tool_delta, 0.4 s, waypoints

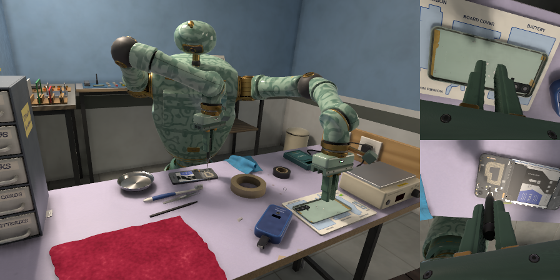R 11 321 810, -1 100 -1, -72 -1 -70, 11. L 345 366 604, 3 99 -12, -88 -3 -47, 12. Base. Camera 419, 2 34 94, 100 -5 0

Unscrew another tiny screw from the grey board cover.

R501499497500501591489 L500501500500498500500 B500500500
